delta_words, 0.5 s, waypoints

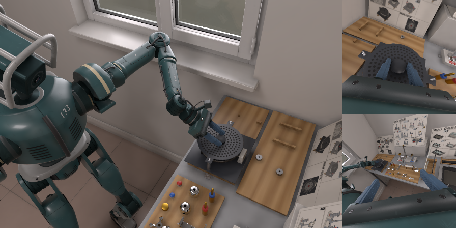R -448 536 261, 88 47 8, 4 10 -99, 110. L 133 869 667, 75 60 -28, -34 0 -94, 43. Base. Camera 994, -4 74 68, 100 6 0

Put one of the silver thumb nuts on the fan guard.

L up 9 open 15
